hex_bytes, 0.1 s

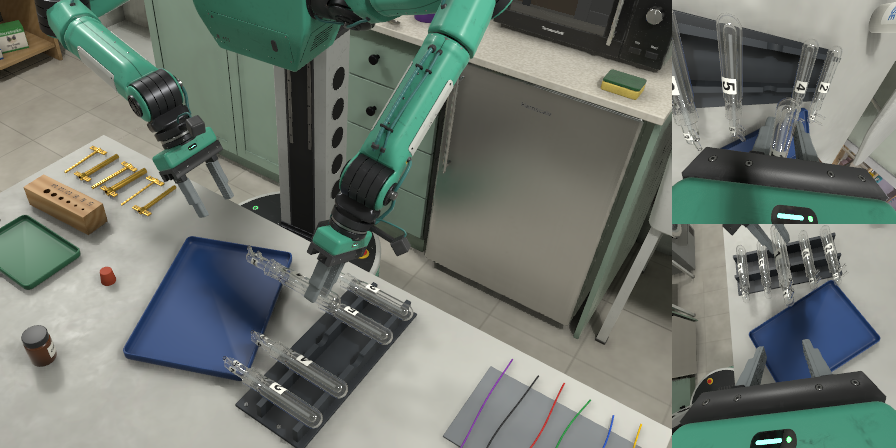R -207 772 932, 43 85 -32, -59 0 -81, 54. L -18 831 771, -37 87 -31, -52 -48 -71, 28. Camera 1764, 1 66 75, 100 -1 0

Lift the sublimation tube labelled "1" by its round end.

8008008008008008008257067DE8127657FA81AFFB
